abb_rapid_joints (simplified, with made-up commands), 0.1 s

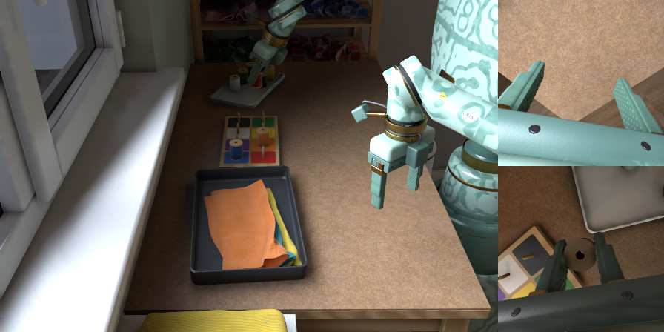R joints 92 52 -125 101 -151 69 -89, 491 -361 106, 34 -27 -90, -63 -78 0, 29. L joints 29 46 -42 120 98 -129 31, 359 243 127, -1 1 -100, -92 -40 0, 80. Torso joints 394. Base. Camera 761 990 715, -15 -83 -54, -98 20 -3
T_ROB_R: MoveAbsJ [91.7,51.8,-125.0,101.3,-150.6,69.3,-89.3], v10, fine, tool0;
T_ROB_R: g_MoveTo 29.2;
T_ROB_L: MoveAbsJ [29.4,45.8,-42.3,120.3,97.7,-128.7,31.4], v10, fine, tool0;
T_ROB_L: g_MoveTo 79.9;
Set_torso [393.8];
Set_base [0.0,0.0,0.0];

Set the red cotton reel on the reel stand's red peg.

T_ROB_R: MoveAbsJ [92.6,46.9,-126.0,101.9,-150.5,69.8,-88.2], v300, fine, tool0;
T_ROB_R: g_MoveTo 24.5;
Set_base [0.0,-0.2,0.0];
